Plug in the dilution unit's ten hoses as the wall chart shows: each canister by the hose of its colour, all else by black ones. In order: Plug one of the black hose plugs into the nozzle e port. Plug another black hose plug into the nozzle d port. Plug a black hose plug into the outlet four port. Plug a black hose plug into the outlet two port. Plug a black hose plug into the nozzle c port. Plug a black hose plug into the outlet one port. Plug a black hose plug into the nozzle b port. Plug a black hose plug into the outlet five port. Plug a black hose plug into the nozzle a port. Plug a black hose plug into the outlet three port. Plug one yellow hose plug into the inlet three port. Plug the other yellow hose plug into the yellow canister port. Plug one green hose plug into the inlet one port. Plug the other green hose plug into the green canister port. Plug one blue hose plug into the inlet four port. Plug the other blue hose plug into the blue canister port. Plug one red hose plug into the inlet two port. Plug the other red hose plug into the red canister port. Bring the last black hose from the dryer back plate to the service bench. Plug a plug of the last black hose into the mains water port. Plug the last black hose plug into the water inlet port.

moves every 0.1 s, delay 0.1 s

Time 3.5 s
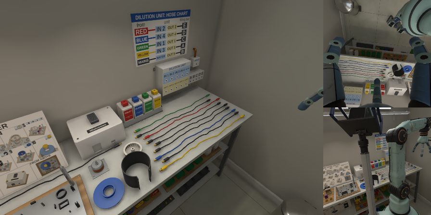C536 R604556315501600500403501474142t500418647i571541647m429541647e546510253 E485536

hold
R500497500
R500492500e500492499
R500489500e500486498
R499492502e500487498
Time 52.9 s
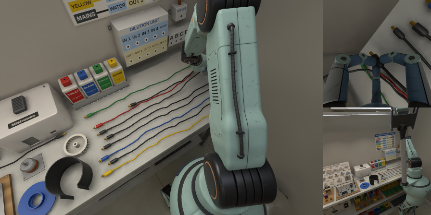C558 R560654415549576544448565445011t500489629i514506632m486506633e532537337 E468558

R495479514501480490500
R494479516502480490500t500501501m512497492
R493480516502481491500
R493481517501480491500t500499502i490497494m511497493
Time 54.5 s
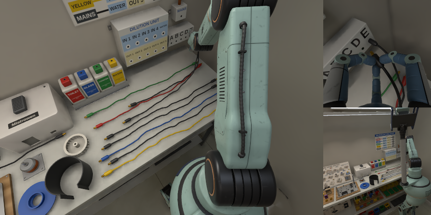C558 R545636450502554584563565457012t500488630i514507632m486505633e541538339 E468558

R493512512501491497500
R495510509500497499500
R496505505t500501501i490497494m511498493
Rt500499501i492497495m510499494
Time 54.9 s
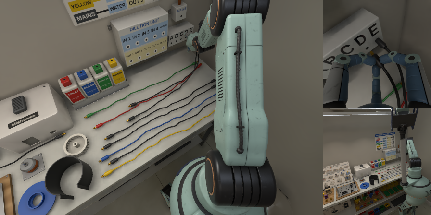C558 R542641456493553585572561468012t500488630i514507632m486505633e542545343 E468558

hold
hold
hold
Rt500501500
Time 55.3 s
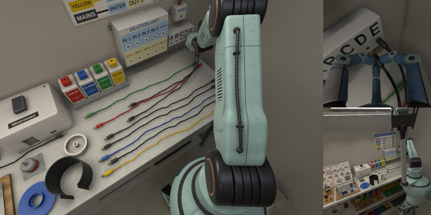C558 R541641457493553585572561468012t500487631i514506632m486505633e542545344 E468558

R500500501
R499500504499499499500
R498500505498498499500
R497500505498498499500
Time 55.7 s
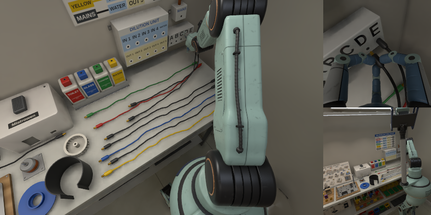C558 R541641458492554584573561468012t500487631i514506632m486505633e542546344 E468558

R498500505499499499500
R497500505m510500494
R496500505501499500500
R497499505503497502500
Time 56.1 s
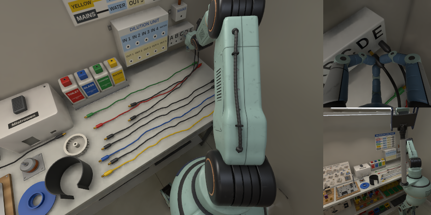C558 R540641460492555583574559468012t500488631i514506632m486505633e541547345 E468558

R498499503504496503500
Rt500501499i492497495m507497495
Rt500501499m508497495
Rt500502498i491496494m509496494
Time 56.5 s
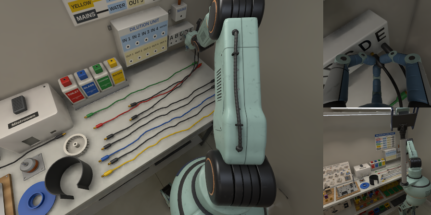C558 R539641461487551585573563474012t500488630i514506632m487507633e542548345 E468558

R499500501i490496494m510496494
R499500502501499501500t500505497i486493490m515494490
R497499503504497502500t500505497i485493489m516493488
R496499504504497502500
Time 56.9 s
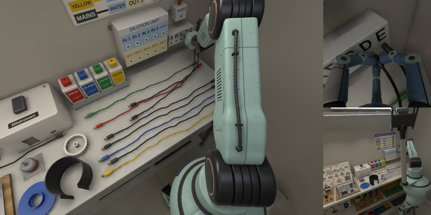C558 R539641461486551585573563474011t500489629i514506632m486506632e543549346 E468558

R496500505502498501500t500504498i484493489
R496500505t500503499
R497500504t500502500i484493488
R498500503m517493487
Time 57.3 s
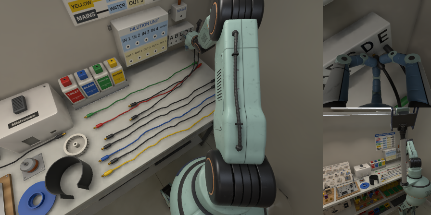C558 R538641462483547586573565479010t500491628i514506632m486506633e543550346 E468558

hold
Rt500502501
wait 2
Rt500501500i491496494m509496494
Rt500500499i499500500m501500500
